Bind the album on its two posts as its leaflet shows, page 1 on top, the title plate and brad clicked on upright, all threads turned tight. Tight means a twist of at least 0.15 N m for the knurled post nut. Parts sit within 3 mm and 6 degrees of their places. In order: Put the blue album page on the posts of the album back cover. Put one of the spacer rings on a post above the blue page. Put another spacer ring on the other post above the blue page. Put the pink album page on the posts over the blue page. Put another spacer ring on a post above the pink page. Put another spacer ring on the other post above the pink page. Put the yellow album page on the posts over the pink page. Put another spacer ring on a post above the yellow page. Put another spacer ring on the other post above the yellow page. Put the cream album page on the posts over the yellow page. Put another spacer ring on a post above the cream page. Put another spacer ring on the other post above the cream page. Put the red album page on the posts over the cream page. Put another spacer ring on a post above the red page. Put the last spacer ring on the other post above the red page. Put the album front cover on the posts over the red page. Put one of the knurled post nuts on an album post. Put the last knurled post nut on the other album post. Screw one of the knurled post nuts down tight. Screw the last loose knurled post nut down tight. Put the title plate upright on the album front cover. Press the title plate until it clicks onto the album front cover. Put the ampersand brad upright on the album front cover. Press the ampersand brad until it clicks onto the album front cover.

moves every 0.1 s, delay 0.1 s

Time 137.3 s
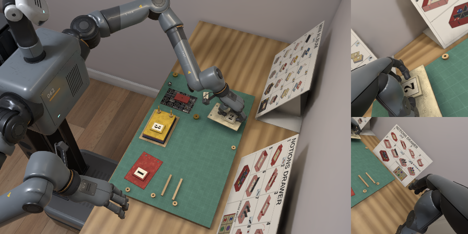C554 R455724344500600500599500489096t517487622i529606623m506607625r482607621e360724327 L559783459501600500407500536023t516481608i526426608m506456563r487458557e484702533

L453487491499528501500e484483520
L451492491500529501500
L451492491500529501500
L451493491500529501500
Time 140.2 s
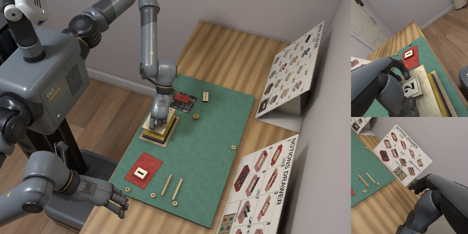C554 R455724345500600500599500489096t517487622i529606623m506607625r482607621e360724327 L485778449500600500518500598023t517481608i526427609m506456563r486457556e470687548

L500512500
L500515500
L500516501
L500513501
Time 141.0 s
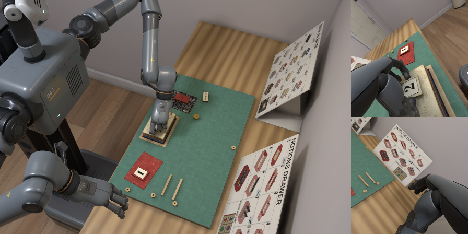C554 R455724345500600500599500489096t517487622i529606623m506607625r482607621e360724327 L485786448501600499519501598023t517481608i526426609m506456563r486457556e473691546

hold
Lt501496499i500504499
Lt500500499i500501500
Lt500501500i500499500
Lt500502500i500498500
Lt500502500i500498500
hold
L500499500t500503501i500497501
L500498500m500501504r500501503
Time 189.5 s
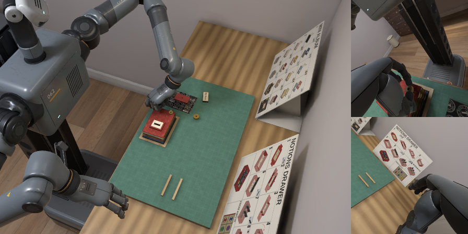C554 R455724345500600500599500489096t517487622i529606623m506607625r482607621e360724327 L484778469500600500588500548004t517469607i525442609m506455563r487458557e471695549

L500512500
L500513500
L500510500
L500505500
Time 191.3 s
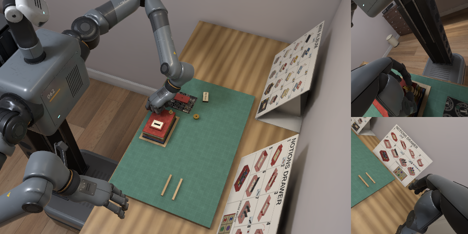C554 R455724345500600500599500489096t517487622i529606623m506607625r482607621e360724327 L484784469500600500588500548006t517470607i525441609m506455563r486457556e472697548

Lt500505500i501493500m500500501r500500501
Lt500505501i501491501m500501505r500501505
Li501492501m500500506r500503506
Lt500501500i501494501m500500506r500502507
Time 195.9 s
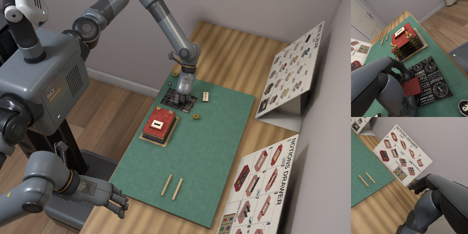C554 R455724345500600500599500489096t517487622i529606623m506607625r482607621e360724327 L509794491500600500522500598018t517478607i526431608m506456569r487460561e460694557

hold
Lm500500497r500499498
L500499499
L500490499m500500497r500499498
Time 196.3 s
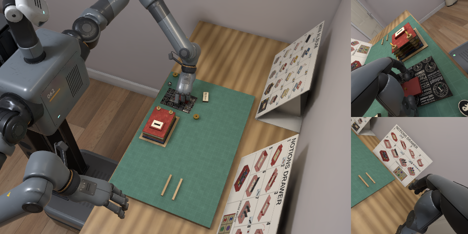C554 R455724345500600500599500489096t517487622i529606623m506607625r482607621e360724327 L509794491500600500522500598018t517477607i526431608m506456566r487459558e460694557

L500478498500501500500
L498467495500509500500
L495461490500519500500m500499499r500499499
L491463482500527501500
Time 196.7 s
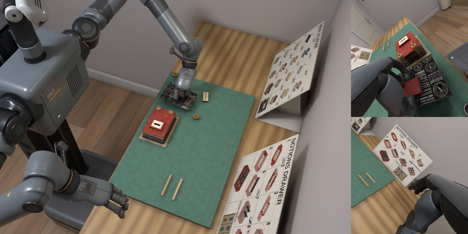C554 R455724345500600500599500489096t517487622i529606623m506607625r482607621e360724327 L508783490501600500531500595018t517477607i526431609m506456563r487458557e458691558

L487469474500531501500
L484478467500533501500
L482485463500533501500
L480492460500533501500e532505472
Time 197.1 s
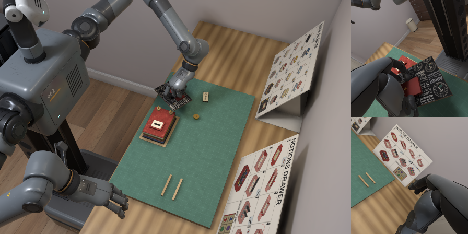C554 R455724345500600500599500489096t517487622i529606623m506607625r482607621e360724327 L502771478500600500571500570018t517477607i526431609m506455563r486457556e464692554

L480497460500533500500e532507469
L480499460500533500500e531511466
L479501461500532501500e530511461
L480500462500531500500e527508458
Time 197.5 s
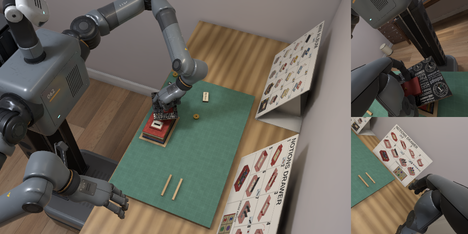C554 R455724345500600500599500489096t517487622i529606623m506607625r482607621e360724327 L493770461500600500596500526018t517477607i526431609m506455563r486457556e478695540

L481501465500529500500
L486506474500522500500
L491511484499515500500
L496509493499508500500
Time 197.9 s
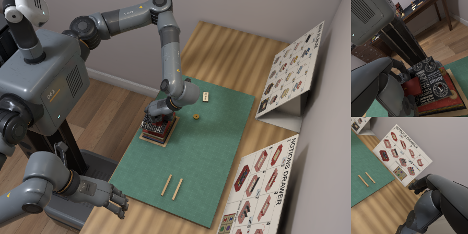C554 R455724344500600500599500489096t517487622i529606623m506607625r482607621e360724327 L486772447500600500599500487018t517477607i526431609m506455563r486457556e488699523

hold
hold
hold
L502501504500500500500
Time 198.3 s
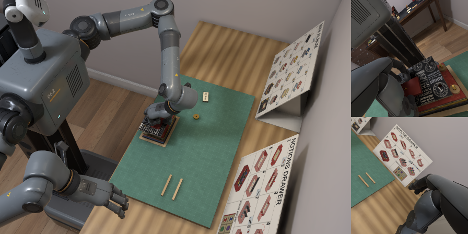C554 R455724345500600500599500489096t517487622i529606623m506607625r482607621e360724327 L486773446500600500599500483018t517477607i526431609m506455563r486457556e489701520

L504502507
L505503509
L504503509499500500500
L503504506
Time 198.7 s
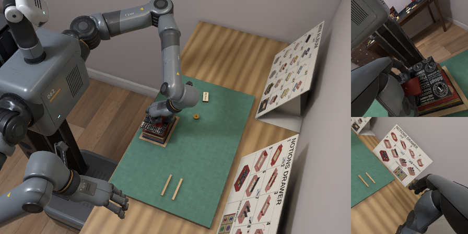C554 R455724345500600500599500489096t517487622i529606623m506607625r482607621e360724327 L487775449500600500599500483018t517477607i526431609m506455563r486457556e489701522

L501504503
L500505501
L500506500
hold
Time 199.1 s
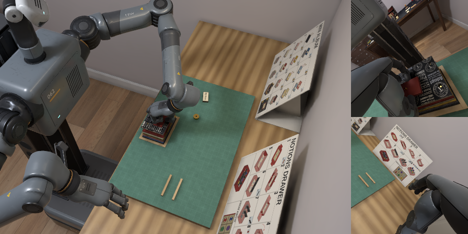C554 R455724345500600500599500489096t517487622i529606623m506607625r482607621e360724327 L488777451500600499599500483018t517477607i526431609m506455563r486457556e488702524

hold
hold
L500504501
L501508501500499500500
L501508500
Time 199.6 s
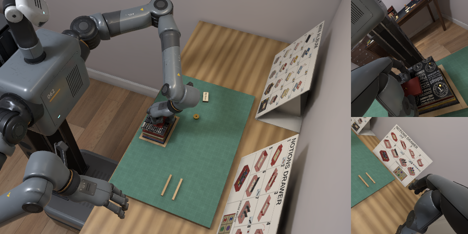C554 R455724345500600500599500489096t517487622i529606623m506607625r482607621e360724327 L488778451500600499599500483018t517477607i526431609m506455563r486457556e488703523

L501506500500499500500e501501498
L500504500e501497497
Le501498498
hold
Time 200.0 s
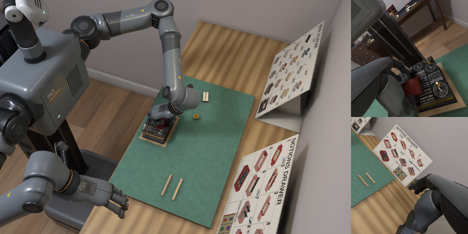C554 R455724345500600500599500489096t517487622i529606623m506607625r482607621e360724327 L488781451500600499599500484018t517477607i526431609m506455563r486457556e489703523

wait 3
Lt501496499i500505499
Lt499500500i500501500
Lt500501500i500499500
Lt500502500i500498500
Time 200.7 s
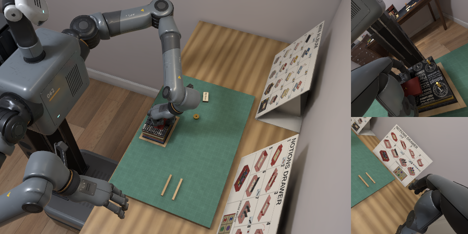C554 R455724345500600500599500489096t517487622i529606623m506607625r482607621e360724327 L488781451500600499599500484019t516478607i526430609m506455563r486457556e489703523

Lt500503500i500498500
Lt500503500i500497500
Lt501506500i501493500m500501504r500501504
L500500500t501506501i501493501m500500506r500501505
Lt501506501i501493501m500500506r500501505
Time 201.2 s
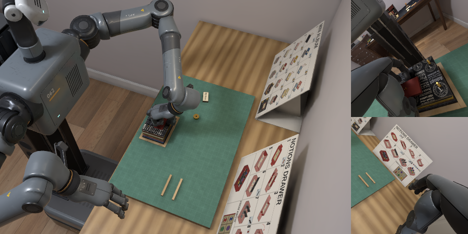C554 R455724345500600500599500489096t517487622i529606623m506607625r482607621e360724327 L488781451500600499599500484026t517483607i527425608m506455565r487458558e489703523

Lm500500506r500501506
L501494501t500496500i500504501m500501507r500501506
L502484501
L511478504500499500500
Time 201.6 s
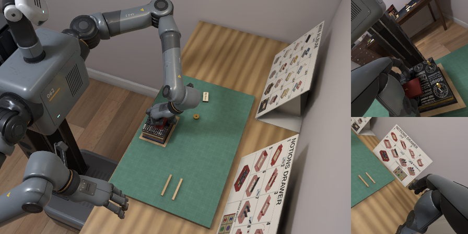C554 R455724344500600500599500489096t517487622i529606623m506607625r482607621e360724327 L488779451500600499599500484028t517484608i527423609m506456574r487460566e489703523

L527481511500497500500t500496499i500504499
L539489517500496500500t500496500
L546496521501496500500t500500499
L547504522501495500500t500497499i500505498m500500498r500500498
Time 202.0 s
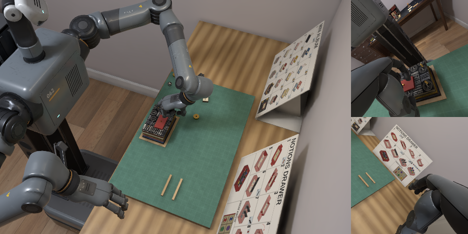C554 R455724345500600500599500489096t517487622i529606623m506607625r482607621e360724327 L501772456500600499599500489020t517479608i526428609m506456575r487460567e488700525

L546511521501495500500t499500500i500500501m500500499r500500501e503505492
L539520517501496499500t500498500i500503500m500500499r500500499
L530531513501497499500t500500501i500498501m500500501r500500501
L518535509500497499500i500499500
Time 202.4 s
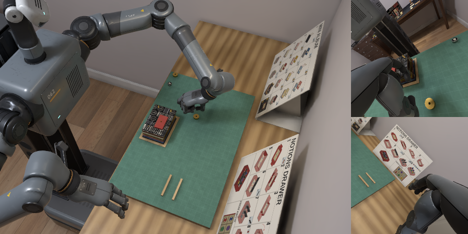C554 R455724345500600500599500489096t517487622i529606623m506607625r482607621e360724326 L520778464500600500600500496018t517478607i526431609m506456574r487460566e489703522

L509531504
L503520501
L499509500
hold
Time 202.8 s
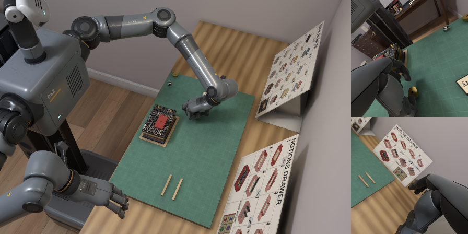C554 R455724345500600500599500489096t517487622i529606623m506607625r482607621e360724327 L524790466500600500600500498019t517478608i526429609m506456575r487460567e490710519

hold
hold
L501504499501500500500
L502507497
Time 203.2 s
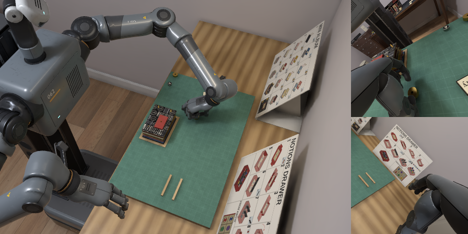C554 R455724345500600500599500489096t517487622i529606623m506607625r482607621e360724327 L524790466500600500600500498019t517478608i526429609m506456575r487460567e490711519

L501510498
L500510499
L500508500
L500506500e500500498
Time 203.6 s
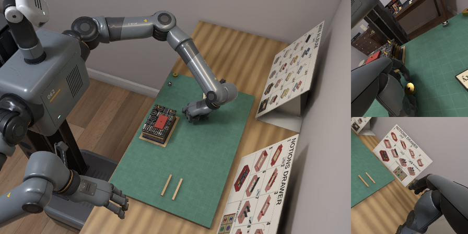C554 R455724344500600500599500489096t517487622i529606623m506607625r482607621e360724327 L524794465500600500600500498019t517478608i526429609m506456575r487460567e490713517

Le501498497
hold
hold
L500501500t500497500i500502500
Lt500495500i500505500
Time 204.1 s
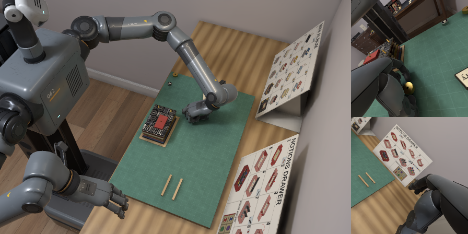C554 R455724344500600500599500489096t517487622i529606623m506607625r482607621e360724327 L524795465500600501600500498019t517478608i526429609m506456575r487460567e491713516

hold
Li500505500
Li500505500
Lt500498500
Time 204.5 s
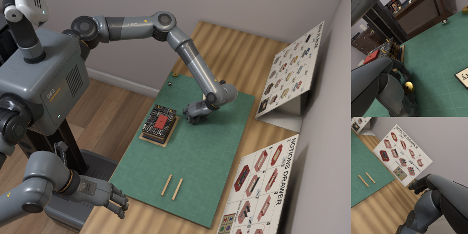C554 R455724345500600500599500489096t517487622i529606623m506607625r482607621e360724327 L524795465500600500600500498012t518474608i526434609m506456575r487460567e491713516

Lt500497500i500505500
Lt500501500i500501500
Lt500498499i500502499m500500499r500500499
Lt501496498i500504498m500500497r500500497
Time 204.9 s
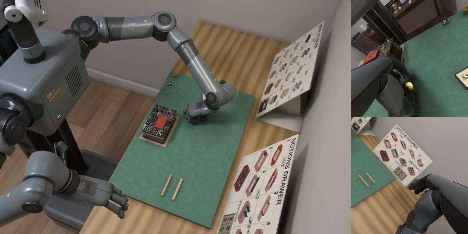C554 R455724345500600500599500489096t517487622i529606623m506607625r482607621e360724327 L524795465500600500600500498010t517473608i525438609m506456575r487460567e491713516

Lt501495498i500504498
Lt500494499i499506498m500500497r500500497
Lt500495499m500500497r500500497
Lm500500497r500500497
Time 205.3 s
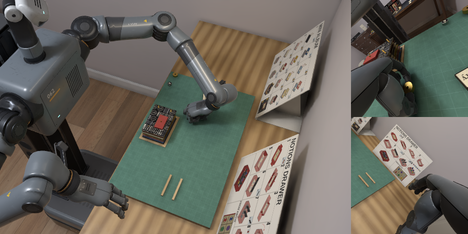C554 R455724345500600500599500489096t517487622i529606623m506607625r482607621e360724327 L524795465500600500600500498009t517472607i525438608m506456572r487460564e491713516

Lm500500497r500500497
L500499500
L500489500m500500497r500499497
L498476499500499500500
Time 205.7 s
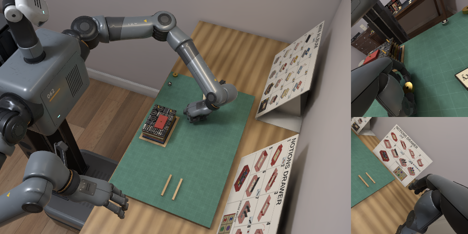C554 R455724345500600500599500489096t517487622i529606623m506607625r482607621e360724327 L524795465500600500600500498008t517472607i525438609m506456568r487459560e491713516

L490465498500495500500m500500497r500499498
L481460497500490500500
L469464494499487500500t502495498m500499498r500499499e489476528
L459474493499486501500e486477529
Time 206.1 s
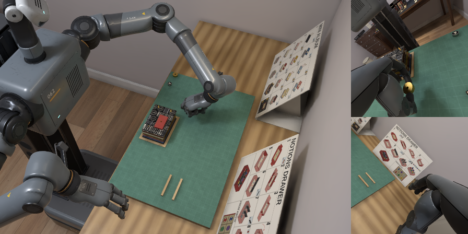C554 R455724344500600500599500489096t517487622i529606623m506607625r482607621e360724327 L520781464501600501600499505008t517472608i525438609m506456565r487458557e489706523

L454482492500486501500
L455490492500487501500
L466500494500490501500
L479508496500493501500
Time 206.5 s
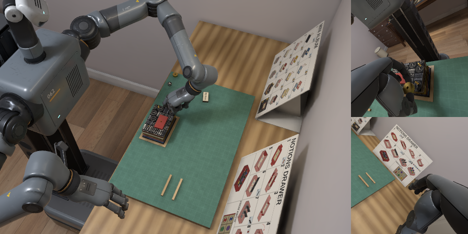C554 R455724345500600500599500489096t517487622i529606623m506607625r482607621e360724327 L501773461501600500597499526009t517472607i525438609m506455564r486458557e482698535

L491507498
hold
L500501500
hold
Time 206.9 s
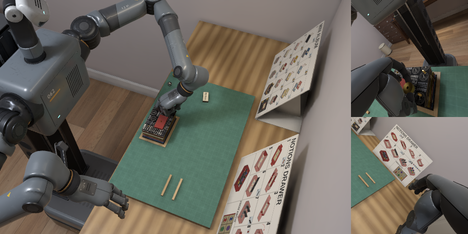C554 R455724345500600500599500489096t517487622i529606623m506607625r482607621e360724327 L495775460500600501595500532009t517472607i525438609m506455564r486458557e481698537

hold
L503501504
L506502508
L505504508500500501500
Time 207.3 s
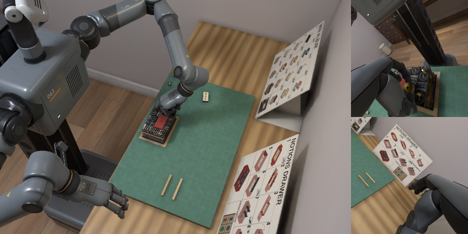C554 R455724345500600500599500489096t517487622i529606623m506607625r482607621e360724327 L495775460500600500595500531009t517472607i525438609m506455564r486458557e481698537

L503505505
L502506502
L500505501
L499503500
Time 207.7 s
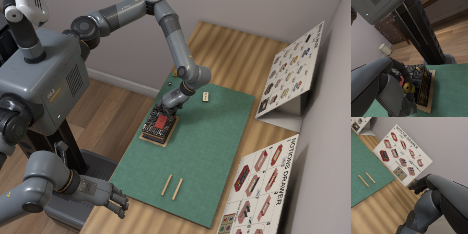C554 R455724345500600500599500489096t517487622i529606623m506607625r482607621e360724327 L498777463499600500595501532009t517472607i525438609m506455564r486458557e481699538

L500501500
hold
hold
L500503500
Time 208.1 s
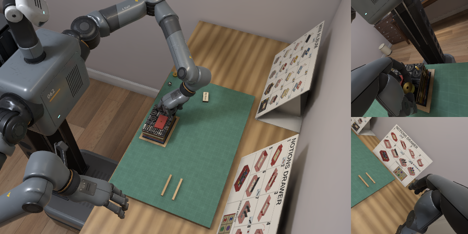C554 R455724345500600500599500489096t517487622i529606623m506607625r482607621e360724327 L498778463499600500595501532009t517472607i525438609m506455564r486458557e481700538

L500506500
hold
L500501500
hold
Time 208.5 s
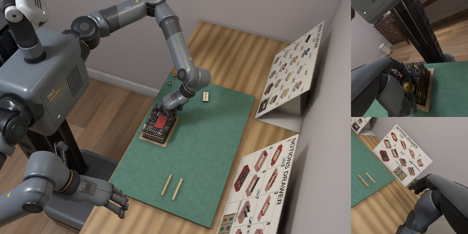C554 R455724345500600500599500489096t517487622i529606623m506607625r482607621e360724327 L498780463499600500595501532009t517472607i525438609m506455564r486458557e481700537

Li499507497
Lt501496499i500505498
Lt500499499i500502499
Lt500501500i500499500
Lt500502500i500499500
Lt500502500i500498500
Lt500503500i500498500
Lt500506502i501493500m500500502r500501501
Lt500505500m500501505r500501505
Lt500502500m500502507r500502506
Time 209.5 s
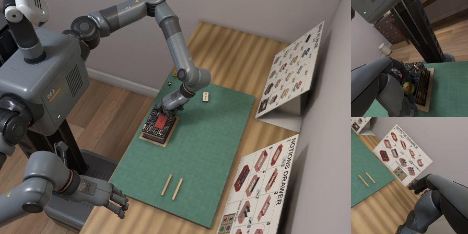C554 R455724345500600500599500489096t517487622i529606623m506607625r482607621e360724327 L498780463499600500595501532017t517478608i526432609m506455565r487458557e481700538

Lm500501507r500502506
L500498501m500500506r500501505
L500490501
L500482504
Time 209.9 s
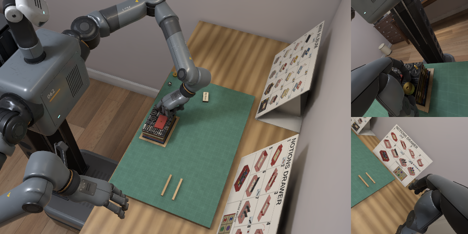C554 R455724345500600500599500489096t517487622i529606623m506607625r482607621e360724327 L498779463499600500595501532019t517478608i526429609m506456573r487460565e481700538

L500486518r500500501
L501496533e484489519
L502504544
L503508548500500500500
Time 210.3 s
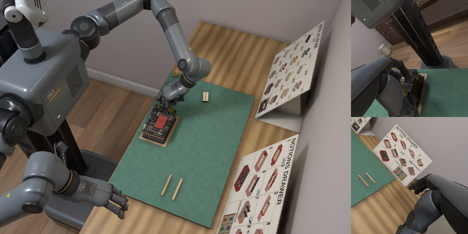C554 R455724344500600500599500489096t517487622i529606623m506607625r482607621e360724327 L498775473499600500595501532019t517478608i526429609m506456574r487460566e476697543

L502510549
L502510548
L502510547
L503510547500500499500
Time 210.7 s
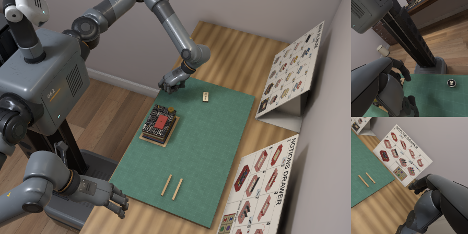C554 R455724345500600500599500489096t517487622i529606623m506607625r482607621e360724327 L499780495499600500595501532019t517478608i526429609m506456574r487460566e467694552

L503510548
L502510548
L501509545501500500500
L501509540
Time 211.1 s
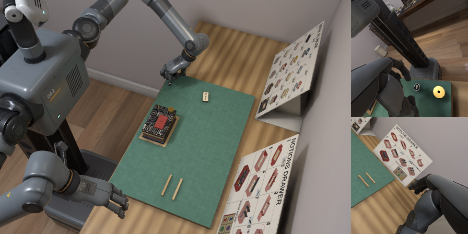C554 R455724345500600500599500489096t517487622i529606623m506607625r482607621e360724327 L500784516500600499595500532019t517478608i526429609m506456574r487460566e460693557

L502512528
L501515516
L500510506
L500503501
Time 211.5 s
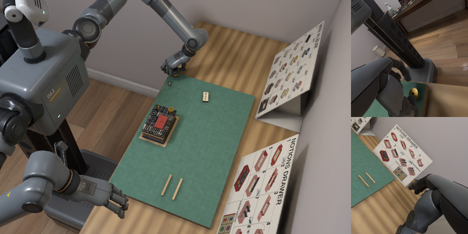C554 R455724345500600500599500489096t517487622i529606623m506607625r482607621e360724327 L501790526500600499595500532019t517478608i526429609m506456574r487460566e458693558

hold
hold
L500500500
hold
L502504499
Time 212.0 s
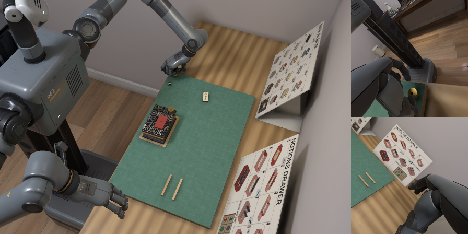C554 R455724345500600500599500489096t517487622i529606623m506607625r482607621e360724327 L501790526500600500595500532019t517478608i526429609m506456574r487460566e458694558

L503507497
L502510497
L501511499
L501509500
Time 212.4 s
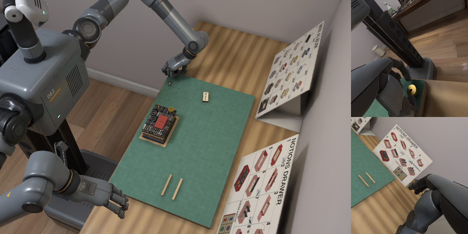C554 R455724345500600500599500489096t517487622i529606623m506607625r482607621e360724327 L502793525500600500595500532019t517478608i526429609m506456574r487460566e460695558

L500506500e504499497
L499503500
L500501500
hold
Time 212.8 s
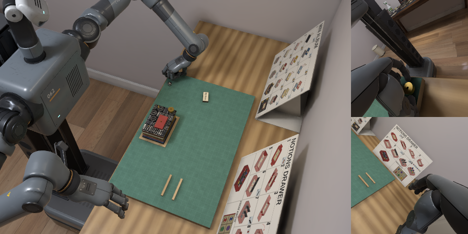C554 R455724345500600500599500489096t517487622i529606623m506607625r482607621e360724327 L502795525500600500595500532019t517478608i526429609m506456574r487460566e461696557

Lt500495500i499505500
hold
hold
Li499505500
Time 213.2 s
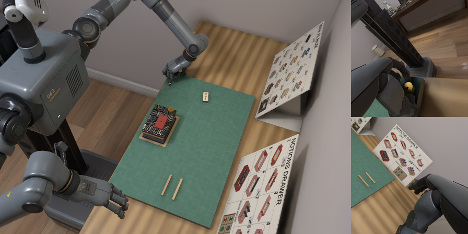C554 R455724345500600500599500489096t517487622i529606623m506607625r482607621e360724327 L502795525500600500595500532013t517475608i526433609m506456574r487460566e461696557

hold
Lt500498500i499505500
Lt501500500i500501500
Lt501498499i500502499m500500499r500499499
Lt501495498i500504497m500500497r500500497
